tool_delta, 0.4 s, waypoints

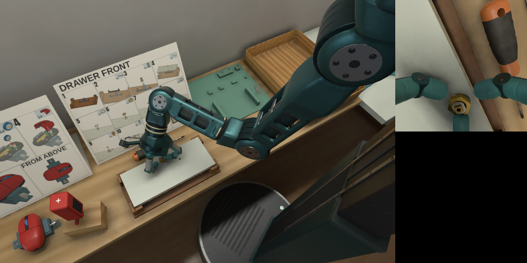R -105 772 372, 1 100 0, 40 0 92, 34, tips 0 -24 137, 21 12 137, -24 14 137. Base. Camera 831, 2 85 53, 100 -3 0

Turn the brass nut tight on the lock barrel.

R497514500500501500497t500501500i499500499m504498499 B500500500
